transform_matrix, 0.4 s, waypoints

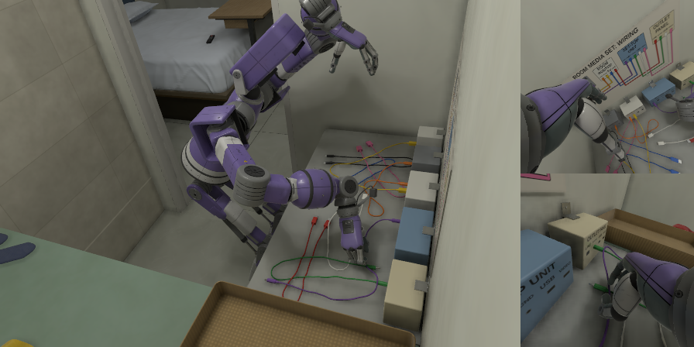R 589 -363 28, 35 2 -94, 7 -100 0, 10, tips 18 29 106, 18 65 108, 6 43 74, -10 41 66. L 482 -55 482, 0 0 -100, -100 0 0, 96, tips 15 12 123, 21 -106 124, 4 -106 125, -13 -107 122. Base. Camera 724 -1151 1015, -38 69 -62, 91 38 -15
right matrix: 0.935 0.073 0.346 0.589 0.069 -0.997 0.024 -0.363 0.347 0.002 -0.938 0.028; gripper: 0.010; thumb: 0.018 0.029 0.106; index: 0.018 0.065 0.108; middle: 0.006 0.043 0.074; ring: -0.010 0.041 0.066
left matrix: -0.001 -1.000 -0.001 0.482 -1.000 0.001 0.001 -0.055 -0.001 0.001 -1.000 0.482; gripper: 0.096; thumb: 0.015 0.012 0.123; index: 0.021 -0.106 0.124; middle: 0.004 -0.106 0.125; ring: -0.013 -0.107 0.122
base: 0.000 0.000 0.000

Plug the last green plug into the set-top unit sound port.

right matrix: 0.935 0.072 0.346 0.610 0.068 -0.997 0.024 -0.375 0.347 0.001 -0.938 0.018; gripper: 0.011; middle: 0.006 0.043 0.073
left matrix: 0.000 -1.000 -0.001 0.482 -1.000 0.000 0.001 -0.055 -0.001 0.001 -1.000 0.482
